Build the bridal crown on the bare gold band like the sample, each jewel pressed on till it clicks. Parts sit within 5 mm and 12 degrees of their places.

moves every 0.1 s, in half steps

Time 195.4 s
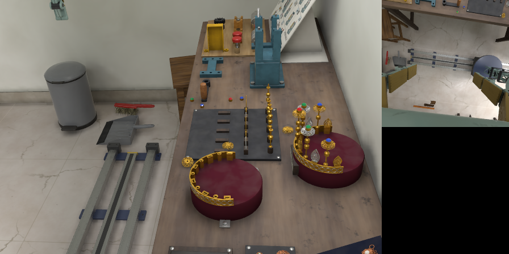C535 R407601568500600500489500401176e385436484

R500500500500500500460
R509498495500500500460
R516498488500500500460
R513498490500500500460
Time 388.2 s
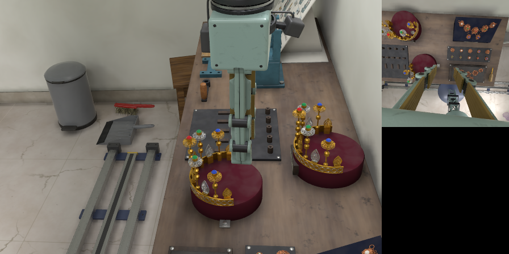C535 R516609403500600501480501402060e448428395

hold
hold
hold
hold
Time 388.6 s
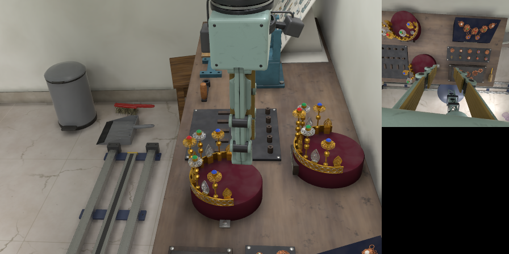C535 R516609403500600500480500402060e448428396

hold
hold
hold
hold
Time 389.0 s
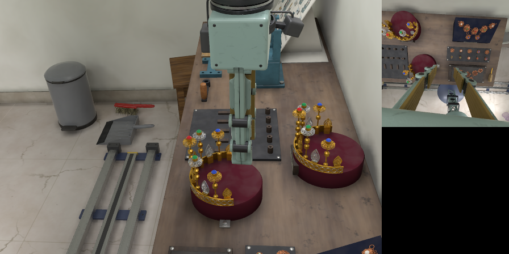C535 R516609403500600500480500402060e448428396

hold
hold
hold
hold
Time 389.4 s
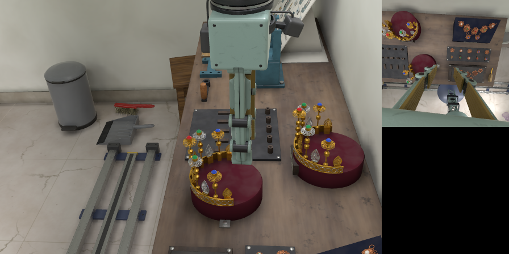C535 R516609403500600500480500402060e448428396

done
